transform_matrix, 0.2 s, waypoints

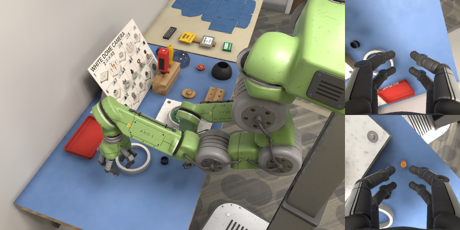R 309 98 48, -1 0 -100, -84 54 0, 25, tips 18 -20 147, 18 20 147, -18 20 147, -18 -21 146. L 435 326 169, 0 0 -100, 26 97 0, 27, tips 19 22 147, 18 -22 146, -18 -21 146, -18 22 147. Base. Camera -39 723 1042, 38 -57 -72, -82 -57 2
right matrix: -0.537 -0.844 -0.007 0.309 -0.844 0.537 -0.003 0.098 0.006 0.004 -1.000 0.048; gripper: 0.025; thumb: 0.018 -0.020 0.147; index: 0.018 0.020 0.147; middle: -0.018 0.020 0.147; ring: -0.018 -0.021 0.146
left matrix: -0.966 0.260 0.001 0.435 0.260 0.966 -0.003 0.326 -0.002 -0.003 -1.000 0.169; gripper: 0.027; thumb: 0.019 0.022 0.147; index: 0.018 -0.022 0.146; middle: -0.018 -0.021 0.146; ring: -0.018 0.022 0.147
base: 0.000 0.000 0.000

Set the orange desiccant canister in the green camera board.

right matrix: -0.529 -0.848 0.000 0.306 -0.848 0.529 -0.001 0.099 0.001 -0.001 -1.000 0.034; thumb: 0.019 -0.021 0.147; ring: -0.018 -0.021 0.147
left matrix: -0.966 0.260 0.001 0.435 0.260 0.966 -0.004 0.327 -0.002 -0.003 -1.000 0.169; thumb: 0.019 0.023 0.146; ring: -0.018 0.021 0.147
